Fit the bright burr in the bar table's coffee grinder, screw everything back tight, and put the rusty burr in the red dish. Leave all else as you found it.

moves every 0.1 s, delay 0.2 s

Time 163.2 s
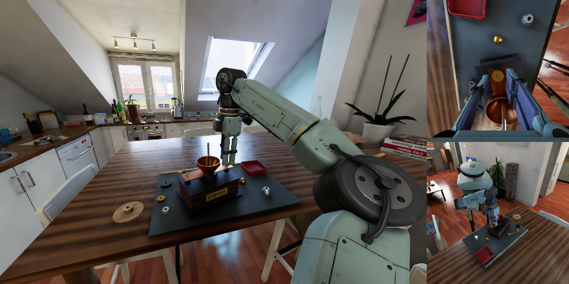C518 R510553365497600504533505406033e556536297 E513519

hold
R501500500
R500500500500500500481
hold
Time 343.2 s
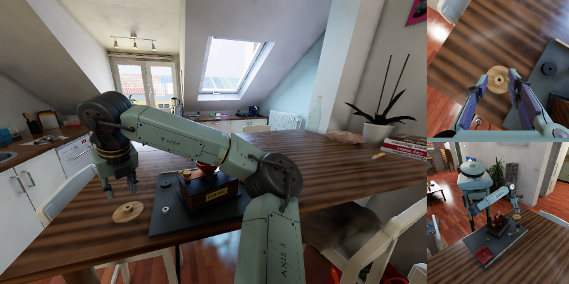C518 R432567338474593527570499571040e532545319 E513519

hold
hold
hold
hold
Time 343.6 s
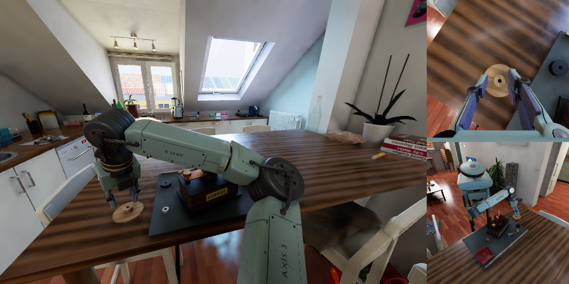C518 R432573338474593527570499571040e533548320 E513519

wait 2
R502503501
R503507503499499500500
R502512503
R501514501
R500511499
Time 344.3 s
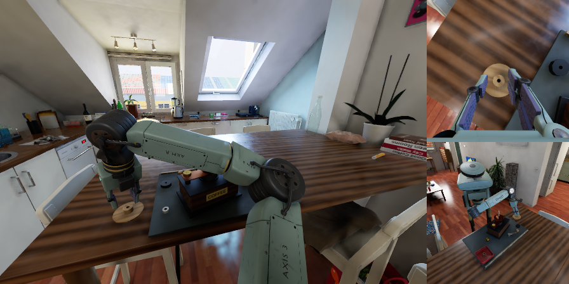C518 R433574338474593526570500571040e534549320 E513519

R500508499
R500504500
hold
hold
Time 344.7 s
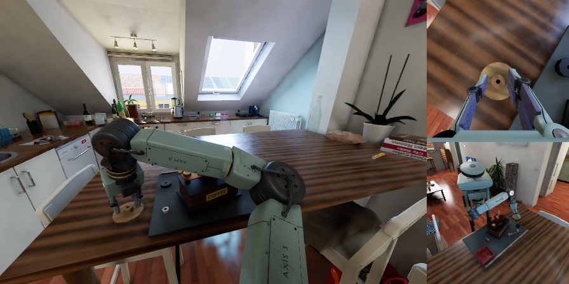C518 R433579338473593526570500572040e535551321 E513519

R500500500500500500475
hold
hold
hold
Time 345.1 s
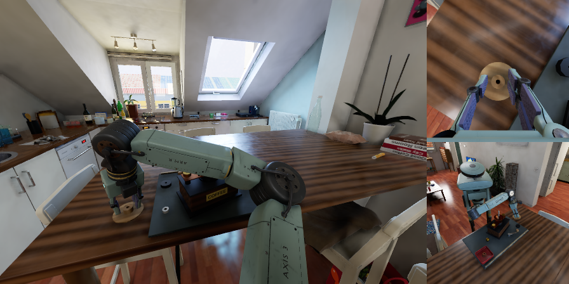C518 R433579338473593526570500572040e535551321 E513519

hold
hold
hold
hold
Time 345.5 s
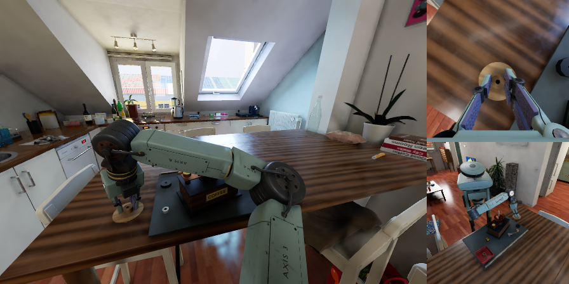C518 R433579338473593526570500572026e535551321 E513519

hold
hold
hold
hold
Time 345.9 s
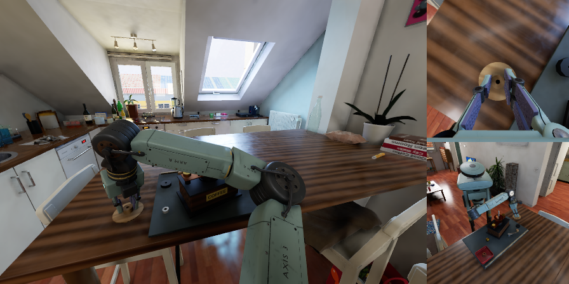C518 R433579338473593526570500572025e535551321 E513519

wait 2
R500493500
R500484500e496496500
R500470500
R500458500
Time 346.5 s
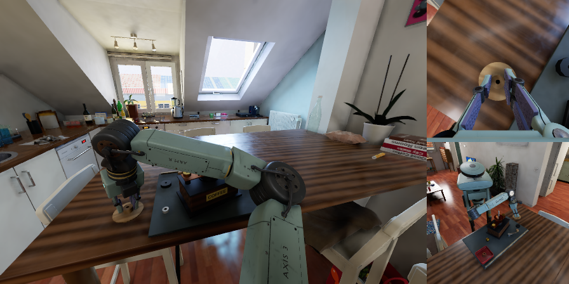C518 R433578338473593526570500572025e535551320 E513519

R500449500
R500445500
R499445500
R499446500e481477490
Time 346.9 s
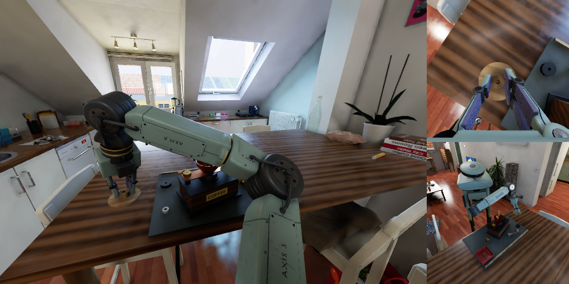C518 R433562339473593526570500572025e531544318 E513519

R500452500e481483493
R503458501501501501500e482490497
R513465504503501502500e495496498
R525471507504500503500e509499497
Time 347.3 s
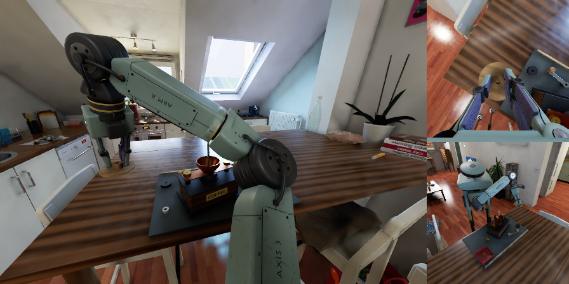C518 R433539338473593525570500572025e523534314 E513519

R538476511e520501495
R546482514501500501500e524503494
R550486515e527505494
R552490515e528505492
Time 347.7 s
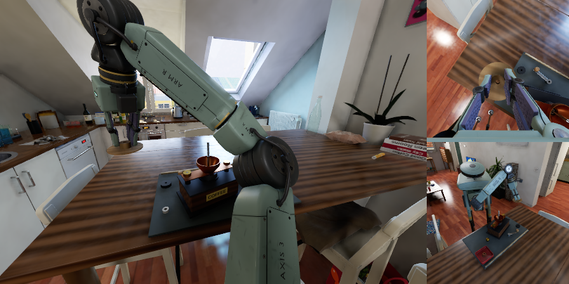C518 R443526341470591529570500572025e525533313 E513519

R552494515e529504489
R552497516e531502485
R551499515e530502484
R551502515e529503484
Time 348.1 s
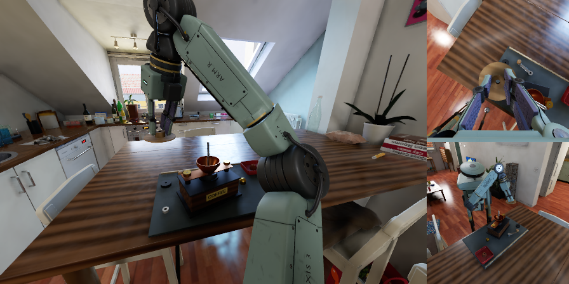C518 R465521347469591529570500572025e538535309 E513519

R549506515499500498500e526504484
R543510513498500498500e520503486
R528512509498500497500e514503490
R514512505498501497500e507502495
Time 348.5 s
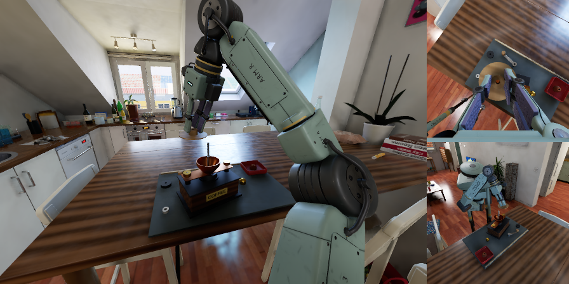C518 R487522354470591529570500572025e550537302 E513519

R504507502e502500499
R501502501499500499500
hold
hold
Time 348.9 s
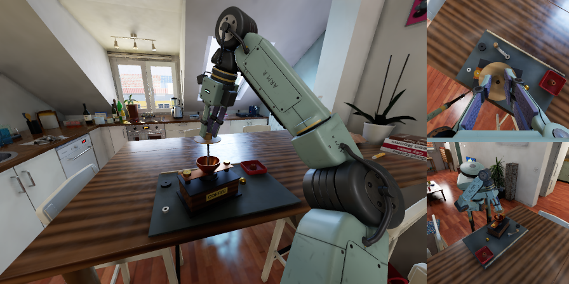C518 R495526357473593526570500571025e554538300 E513519

hold
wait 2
R500502499
R500503499
R500503499501500501500
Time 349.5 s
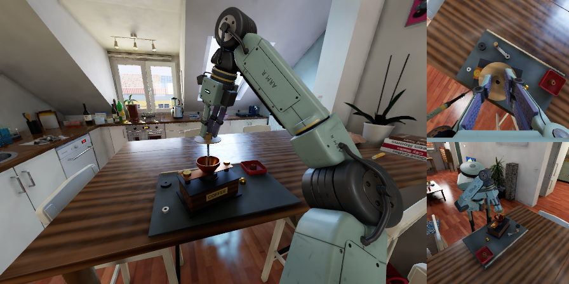C518 R495526357474593526570500571025e554538300 E513519

R500503500
R500504500500500500500
R500504500
hold
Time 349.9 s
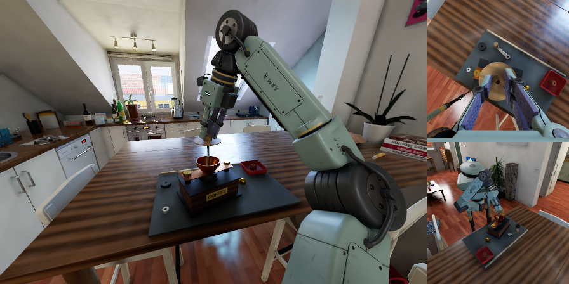C518 R495527356473592527570500571025e555539300 E513519

R500501500
hold
hold
hold
R500506500
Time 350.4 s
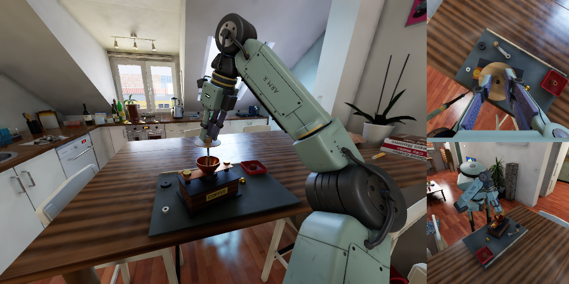C518 R495528356473593527570500571025e556539300 E513519

R500514500
R500524501
R500527500
R500524500
R500518500
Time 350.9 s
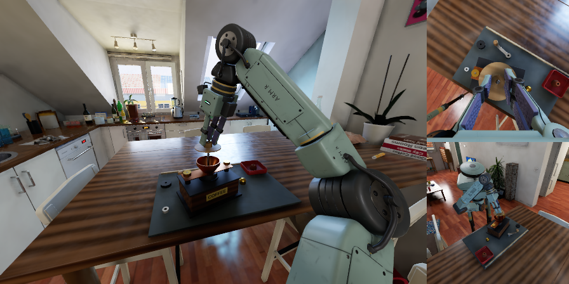C518 R495534356473593527570500571025e559543300 E513519

R500509500
R500503500
hold
hold
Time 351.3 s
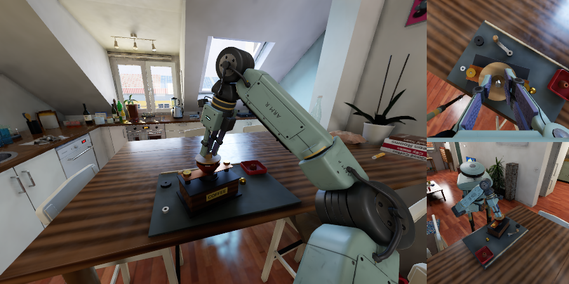C518 R495542356473593527570500571025e563548300 E513519

R500503500
R500507500
R500506500
hold
hold
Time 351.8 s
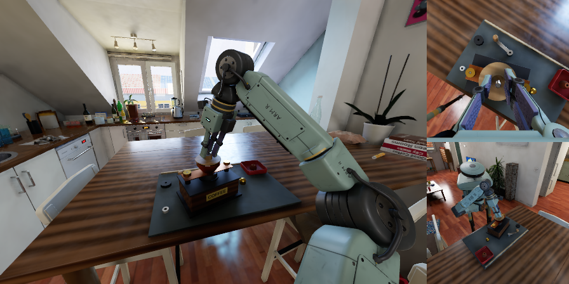C518 R495543356473593527570500571025e563549300 E513519

hold
hold
R500500500500500500515
hold
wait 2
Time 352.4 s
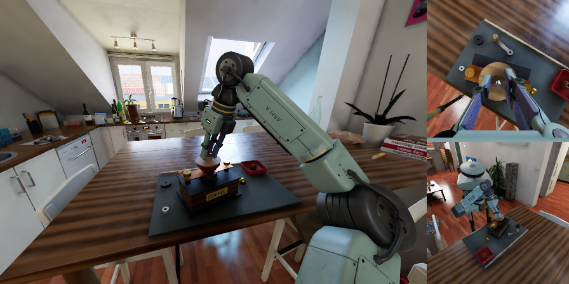C518 R495544356473593527570500571027e563549300 E513519

hold
hold
R500496500
R500490500
R499480500
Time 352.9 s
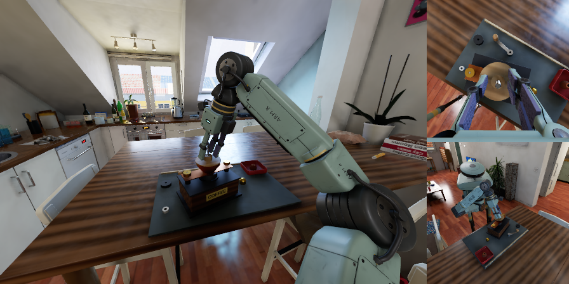C518 R495544356473593527570500571040e563549300 E513519

R499468500
R495465501500502500500
R488470503500505500500
R475479508500509500514
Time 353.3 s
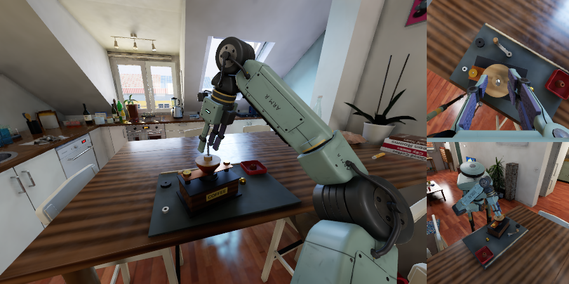C518 R495535356473593526570500571040e560544299 E513519

R461489512500513500500e468481510
R452498515500517500500e463489518
R449506516501518500500e461497523
R450512516501518500500e462501523
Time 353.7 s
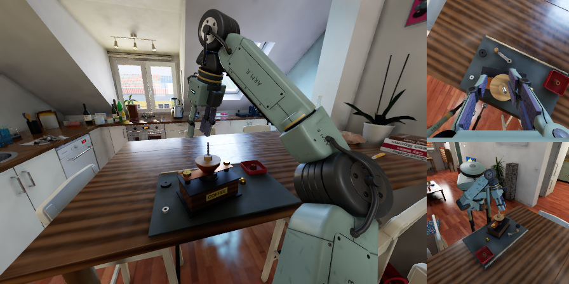C518 R485526359476593529578501562045e548534302 E513519

R451517515501518500500e463502520
R455522514501516500500e468504517
R465526511501512501500
R478530508500508501500
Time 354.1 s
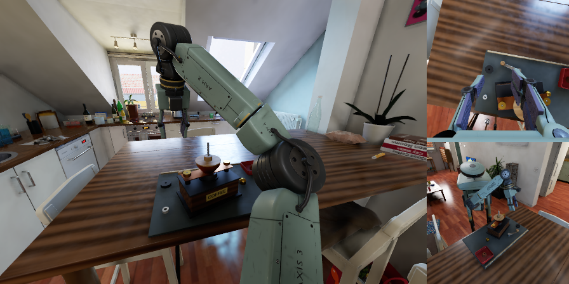C518 R464530366486593534592500539054e531533311 E513519

R490533504
R497541501500501500500
R500549500
R501552500
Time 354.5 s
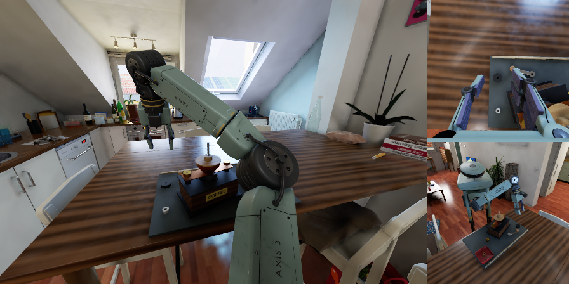C518 R453543370490593536596500527054e526537315 E513519

R500551500
R500542500e514524507
R500528500
R500516500
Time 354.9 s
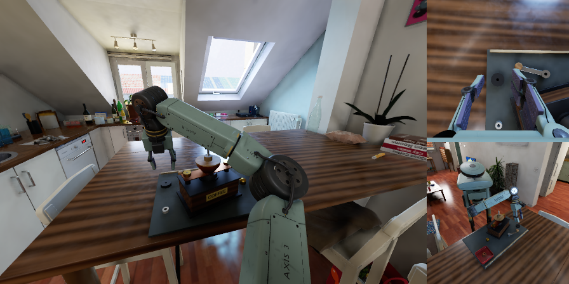C518 R453564370490593536596500526054e535547318 E513519

R500506500
hold
hold
hold
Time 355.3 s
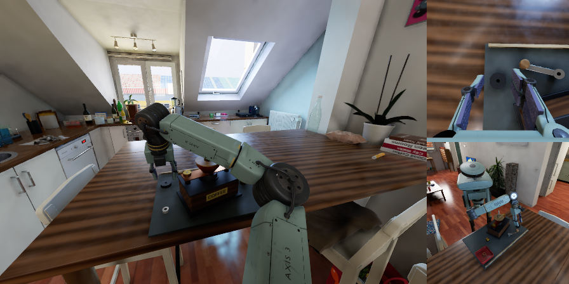C518 R453572370490593536596500527054e537551320 E513519

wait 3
R500504500
R500509500
R500513500
R501513500
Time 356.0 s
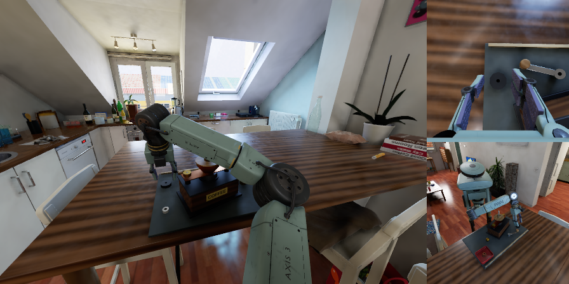C518 R453573370490593536596500527054e537552320 E513519

R501512499
R500508500
R500504500
R500501500
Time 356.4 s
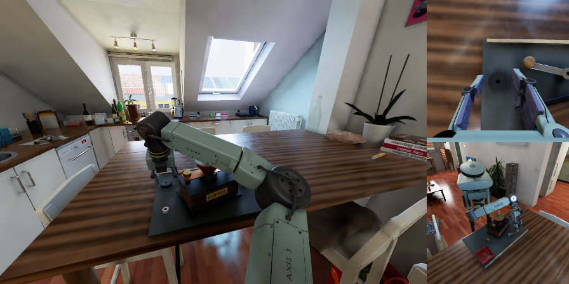C518 R453578370490593536596500527054e539554320 E513519

R500500500
R500500500500500500475
hold
hold
hold
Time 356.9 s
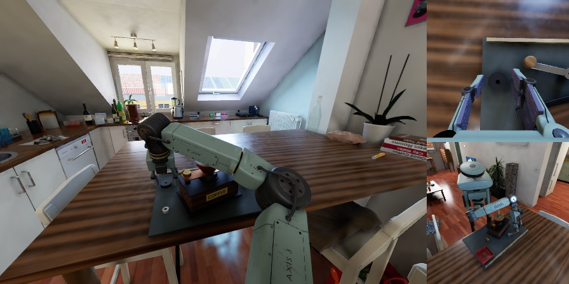C518 R453579370490593536596500527053e539555320 E513519

hold
hold
hold
hold
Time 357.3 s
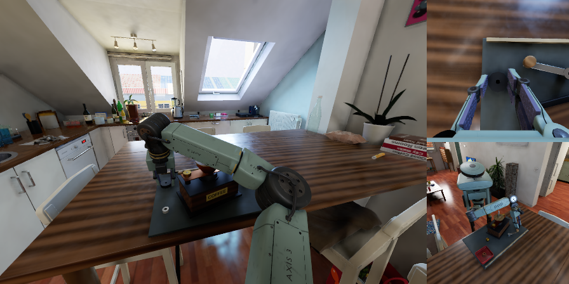C518 R453579370490593536596500527039e539555320 E513519

hold
hold
hold
hold
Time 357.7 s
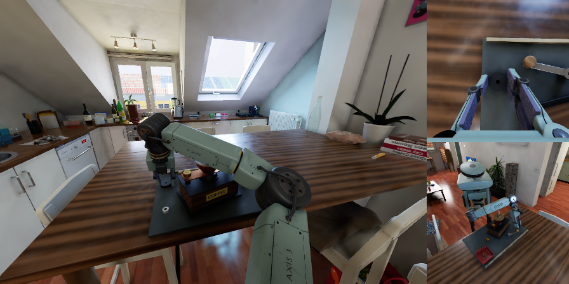C518 R453579370490593536596500527038e539555320 E513519

R499494500
R499485500
R500471500
R501460500
R500452500
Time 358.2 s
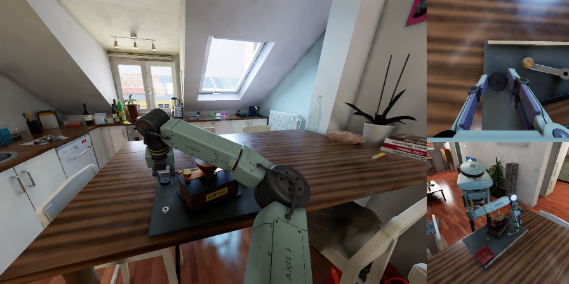C518 R453575370490593536596500527038e538553320 E513519

R500450500
R500447500e481476493
R500447500e479477492
R500451500e478477491
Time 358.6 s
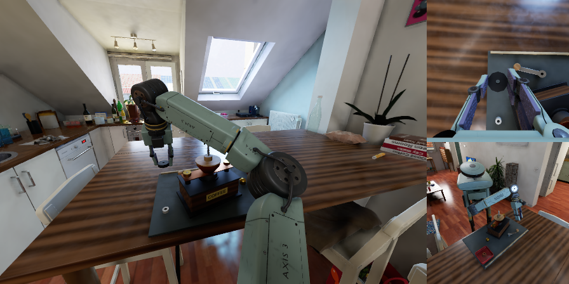C518 R453554370490593536596500527038e532543317 E513519

R501456499502500500500e480483493
R506463497504499503500e494491495
R514470495507498505500e512496494
R529475491507496504500e527500491
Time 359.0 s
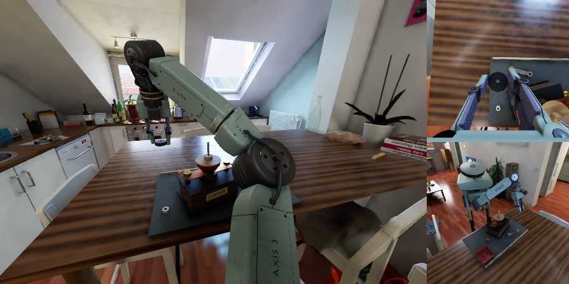C518 R453534369489592537596500527038e523534315 E513519

R540480487504494502500
R547487486502494501500
R550493485500493500500
R550499485500493499500
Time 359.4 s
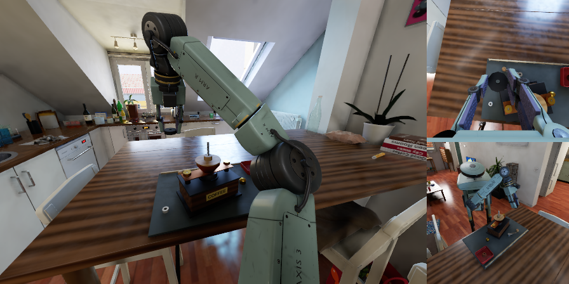C518 R467524365482588543594503534038e532534311 E513519

R549502485499493498500
R543507487497494497500e529508486
R534510490494495496500e522501483
R521511495494497495500e512495486
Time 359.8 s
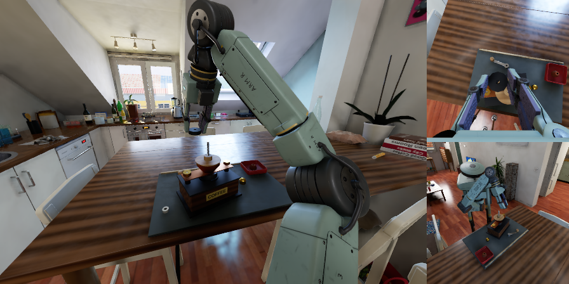C518 R488523358478588542590502543038e549538305 E513519

R510508498494499496500e503493491
R503505500e499494496
R501502500
hold
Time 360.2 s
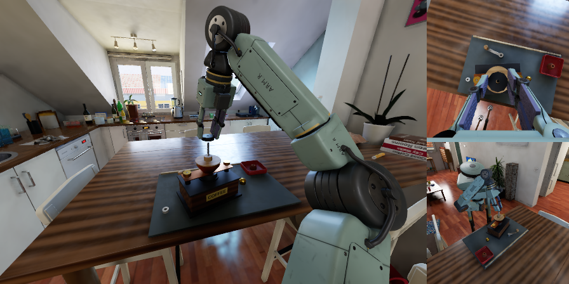C518 R495527356482592534589501546038e555538299 E513519

hold
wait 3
R499501501500500499500
R498503501500500498500
R499504500
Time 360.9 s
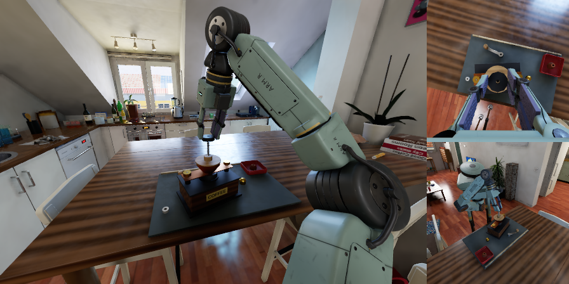C518 R496527356482592533589501546038e555537299 E513519

R500504500
R500503500
R500503500
R500502500
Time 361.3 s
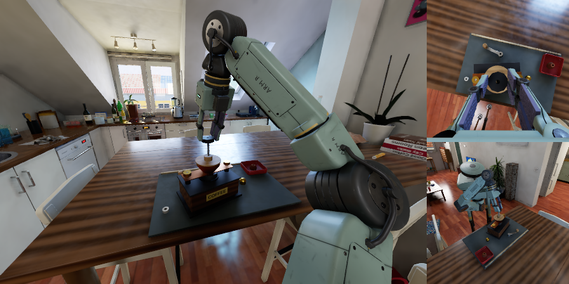C518 R495529356484593534589499546038e555538299 E513519

hold
hold
hold
hold
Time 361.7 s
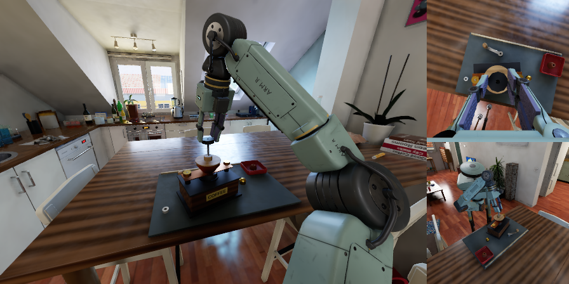C518 R495529356484593533589499546038e555538299 E513519

R500507500
R500513500
R500519500
R500520500
R500517500
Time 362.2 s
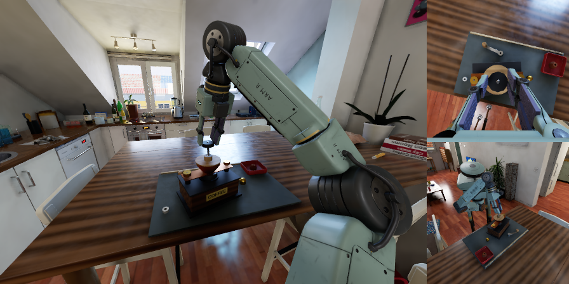C518 R495533356484593534589499546038e557540299 E513519

R500510500499501500500
R500505500500508500500
R500502500500518500500
R499499500500532500500
